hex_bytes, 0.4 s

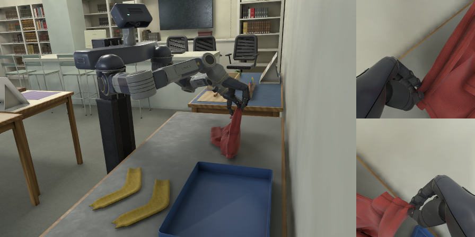R 250 342 1135, 17 99 -1, 98 -17 -7, 0, tips 15 39 124, 21 50 125, 7 50 126, -12 47 122, -28 49 109. L 292 501 1470, 4 100 -2, -94 5 32, 2, tips 15 -34 124, 22 -52 126, 2 -51 126, -13 -47 121, -27 -49 109. Base. Camera 599, -2 32 95, 100 5 0

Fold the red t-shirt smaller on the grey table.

800800800800800800FFF800800800800800800800800800800800800800800800800800800800800800FFF800800800800800800800800800800800800800800800800800800
